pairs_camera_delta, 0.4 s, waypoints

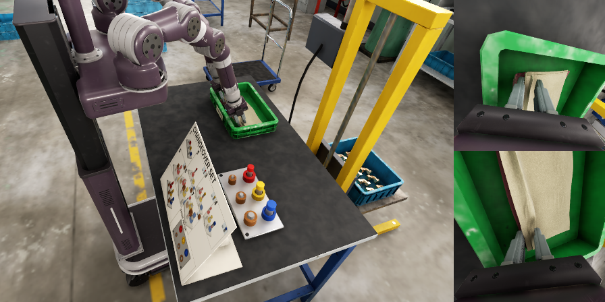R 68 -144 1331, 26 61 75, 90 -43 4, 23. L -7 -287 1469, 24 61 76, 91 -42 5, 23. Base. Camera 1660, 5 -71 -70

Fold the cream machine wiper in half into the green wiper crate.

R: position x=-12 y=-16 z=-22 rotation rx=+0.8 ry=-0.9 rz=+0.7 | L: position x=-12 y=-15 z=-22 rotation rx=+0.5 ry=-0.4 rz=+0.1 | base forward=+0 left=+0 turn_left=+0.0
